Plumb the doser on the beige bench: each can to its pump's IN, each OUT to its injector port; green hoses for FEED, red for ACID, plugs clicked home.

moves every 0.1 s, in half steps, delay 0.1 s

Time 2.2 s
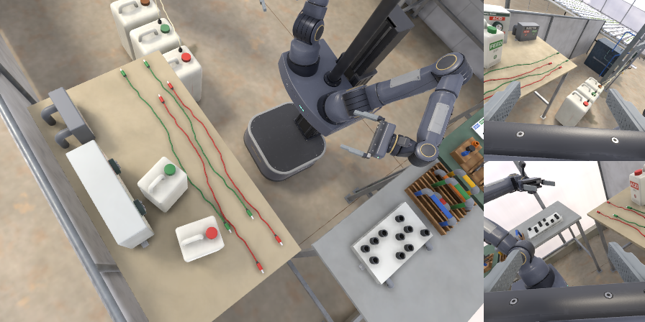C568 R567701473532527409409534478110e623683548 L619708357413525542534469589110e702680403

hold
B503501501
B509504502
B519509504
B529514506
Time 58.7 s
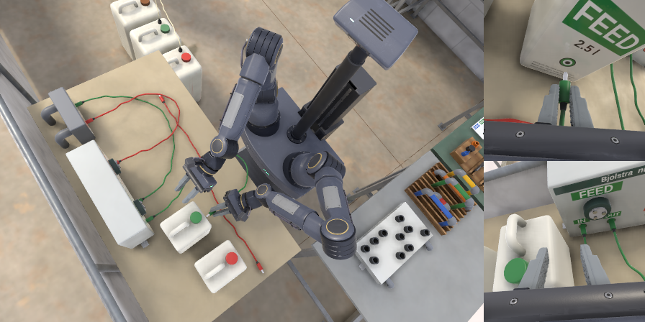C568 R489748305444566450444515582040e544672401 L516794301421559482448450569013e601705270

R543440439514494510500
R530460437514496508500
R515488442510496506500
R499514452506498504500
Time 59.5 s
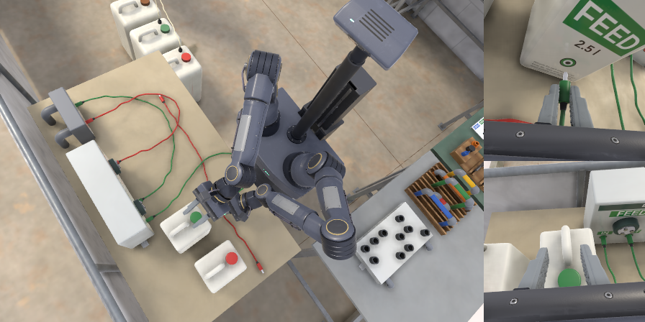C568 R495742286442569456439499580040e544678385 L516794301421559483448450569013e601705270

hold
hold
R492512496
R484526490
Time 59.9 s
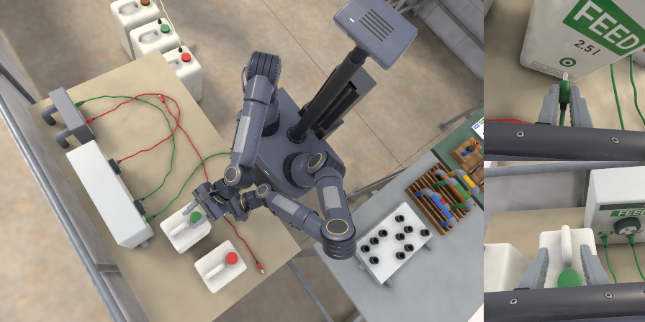C568 R495743285442568456439500579040e543678384 L517794301421559483448450569013e601705270

R476538489
R476540487
R478540489500498500500e495516470
R484534488
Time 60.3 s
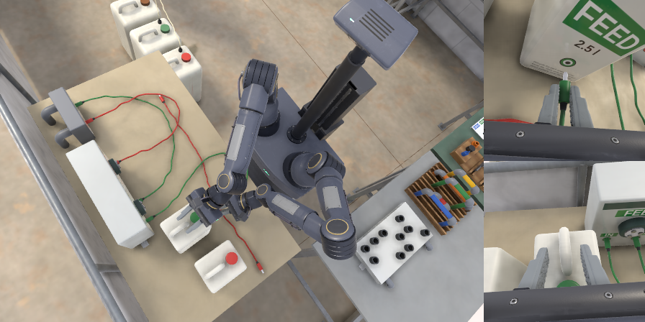C568 R490752282442569456439500579040e542681378 L516794301421559483448450569013e601705270

R486528490
R488524492
R492514496
hold
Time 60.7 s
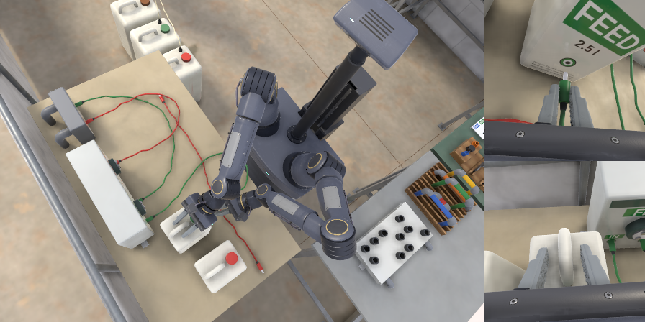C568 R487757280442569456439500579040e541684375 L516794301421559483448450569013e601705270

hold
hold
R500498504500500500460
hold
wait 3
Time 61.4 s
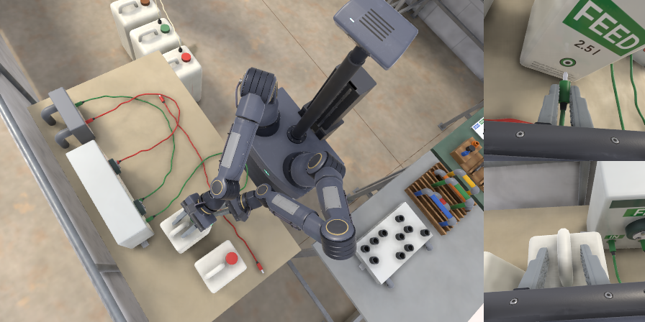C568 R487757280442569456439500579029e541684375 L517794301421559483448450569013e601705270

hold
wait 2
R502502502
R502512502
R502520502
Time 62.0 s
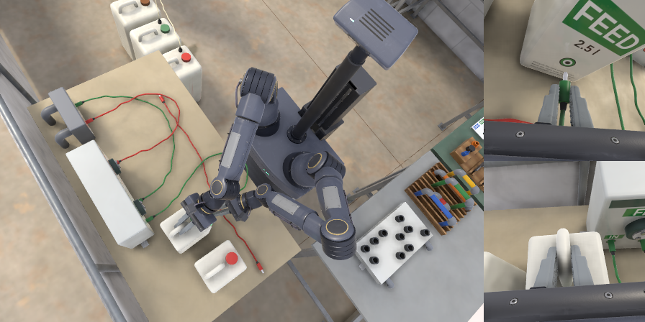C568 R487757280442568456439500579016e541684375 L517794301421559483448450569013e601705270

R502526502
R502530502
hold
hold
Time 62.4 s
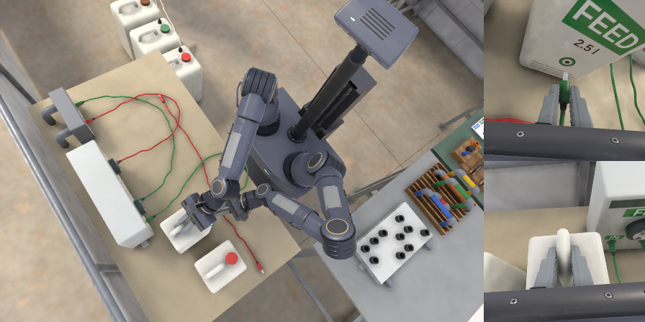C568 R487757280442568455439500579016e541684374 L517794302421559482448450569013e600705270

L490500496
L480498490502498500500e500512492
L480498490e504516490
L486498490e506514490
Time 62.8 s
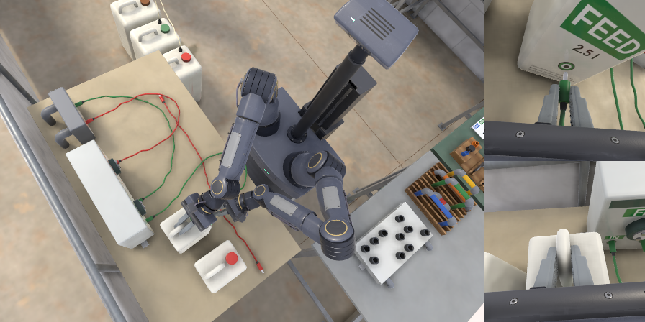C568 R487757280442567455439500579016e541684374 L514794300421559482447450568013e600707269

L488498490
R504530502 L488498490
L488498490498500502500
R506530504 L486496488
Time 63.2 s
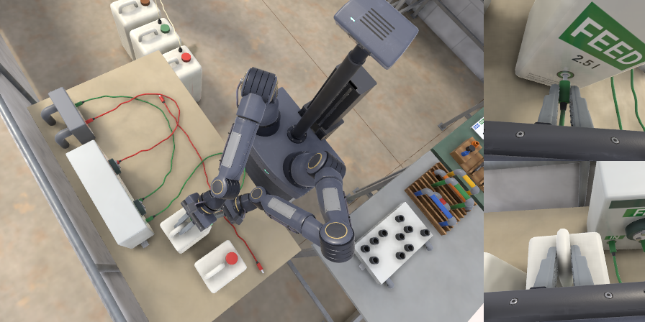C568 R487757280442567455439501579016e541684374 L512794299421559483447450569013e600708268

L482496486498498502500
R508530506 L480496484
L478494483496498504500
R510530508 L471494477
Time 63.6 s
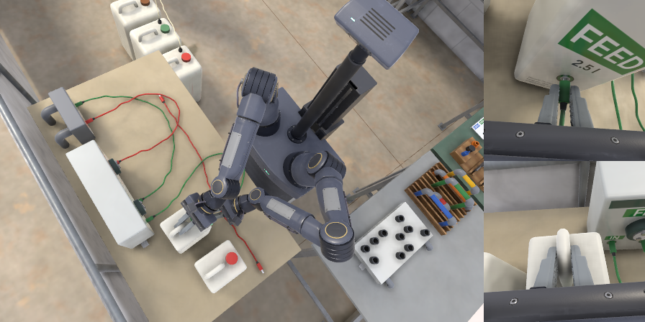C568 R487757280441567455439501579016e541684374 L511794298422560483447450568013e600708268

R512530508 L469494475496496506500
R514530510 L467492473
L471492477494494508500
R514530510 L473492477
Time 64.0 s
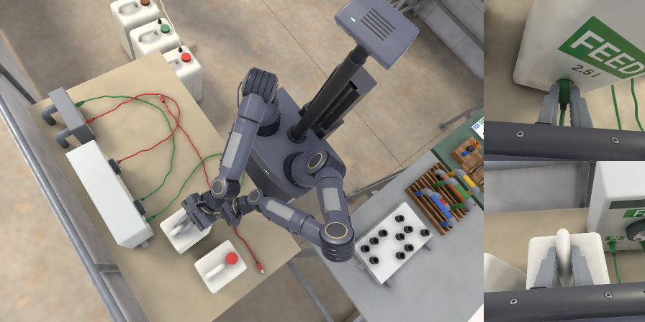C568 R487757280441567454439501579016e541684374 L509794297422560483447449568013e600708268

R510524508 L482494484494496506500
R506518506 L490496490496498504500
R506508504 L498498496498498502500
R504500504 L502498502498500502500
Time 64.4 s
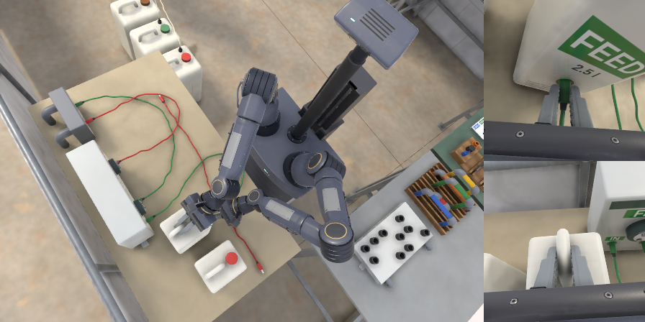C568 R487757280441567454439500579016e541684374 L509794297421559483447449568013e600708268

R504498504
R502498504502500498500 L502498502
hold
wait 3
R504498504
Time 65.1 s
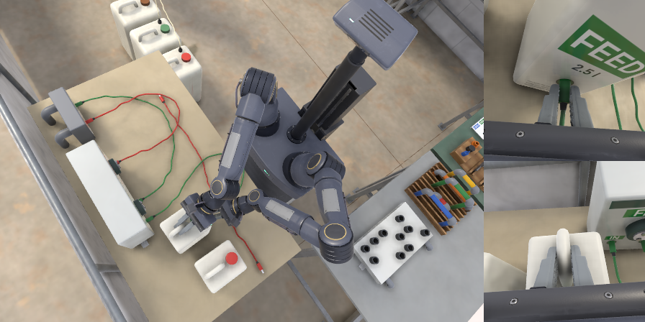C568 R487757280442568455439500579016e541684375 L509794297421559483447449568013e600708268

hold
hold
L502498502500500500521
hold
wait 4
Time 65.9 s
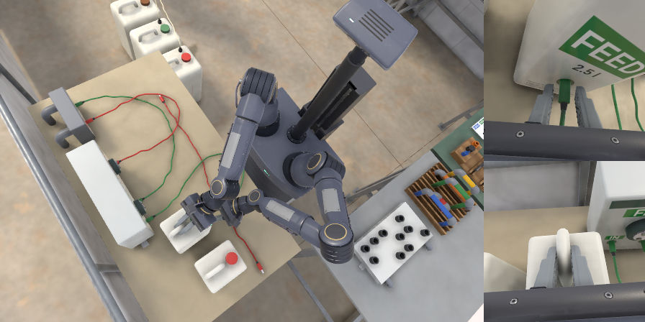C568 R487757280442568455439500579016e541684375 L510794297421559483447449568034e601708268

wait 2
L508492504
L522480507
R506496508 L538468515
R510494520 L555460525
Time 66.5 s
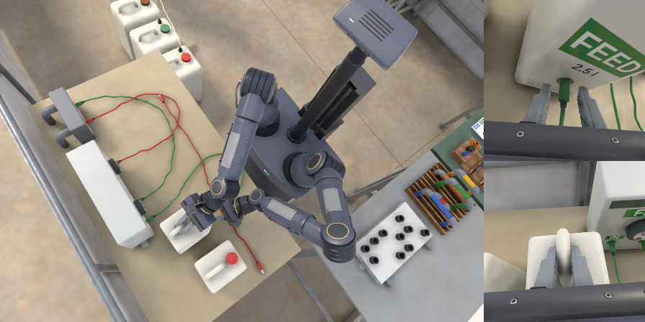C568 R487757280442568455439500579016e541684375 L512791297421559483447449568034e605704270

R513492536 L569462538
R515492554 L577474550
R512494564 L571484552e528488507
R508492566 L553490541e518496502
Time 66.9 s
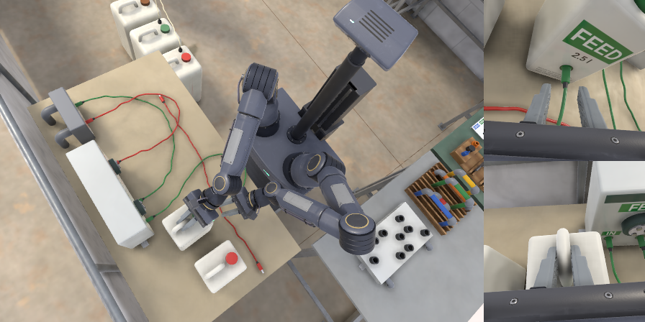C568 R489757286442568455439501579016e543679381 L527785305421559483447449568034e613696275

R498494568 L533494525e508498502
R486496570 Le502498502
R472490565 L502498506
R462492567
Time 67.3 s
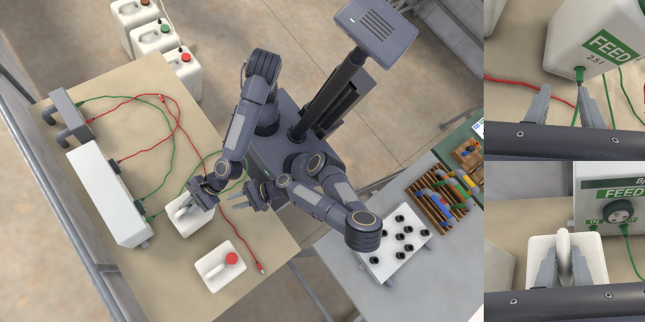C568 R489757298443569455439502579016e543675390 L533784309421559483447449568034e615696275

R458496567
R454498571504500504500
R454498569
R454496567
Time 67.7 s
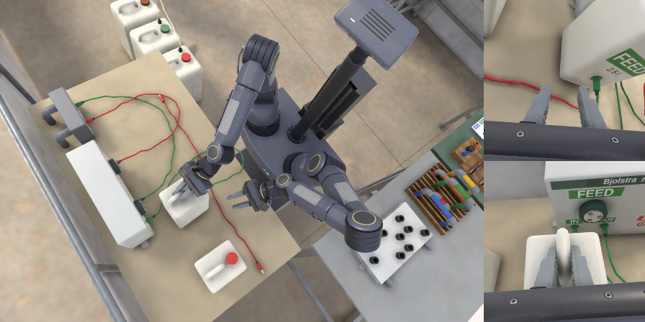C568 R481756310443568454438501578016e540673399 L533784309421559483447449568034e615696275

R459498559
R467500549e495498526
R477502537
hold
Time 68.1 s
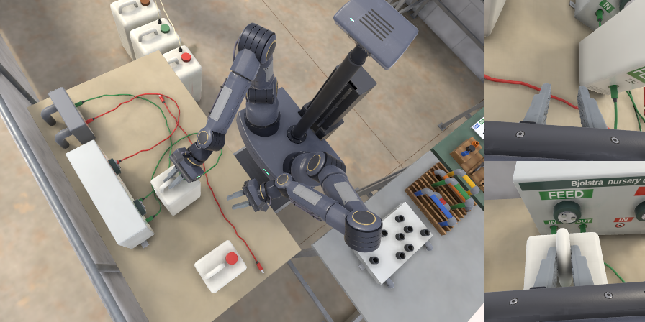C568 R475756319443568454438500578016e538673405 L533784309421559483447449568034e615696275

R490502514
hold
hold
hold
hold
